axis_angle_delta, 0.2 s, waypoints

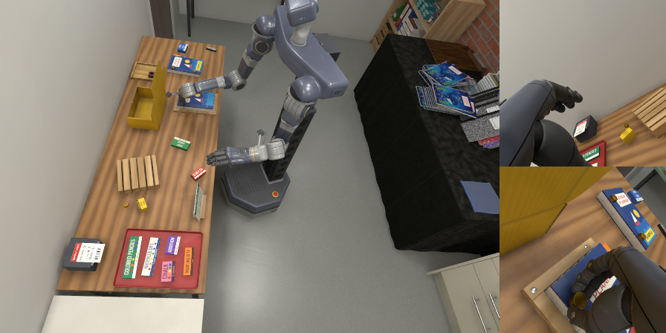R 469 -316 53, -1 0 -100, -2 -100 0, 15, tips 17 32 124, 24 61 125, 5 62 125, -10 43 56, -22 41 51. L 439 299 329, 56 -14 -82, -80 20 -57, 96, tips 15 12 123, 21 -106 124, 4 -106 125, -13 -107 122, -28 -104 102. Base. Camera 673 878 1322, -29 -45 -85, -93 34 14

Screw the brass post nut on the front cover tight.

right position: 0.0 0.1 -0.3; rotation: 0.02 0.00 1.00 40.8; gripper: 2.9; thumb: -0.1 -0.7 0.0; index: 0.0 0.8 0.1; middle: 0.1 0.8 0.1; ring: 0.0 -0.1 0.4; little: 0.0 0.0 0.3
left position: 0.0 -0.1 0.0; rotation: -0.30 -0.32 -0.90 0.7
base: 0.0 0.0 0.0
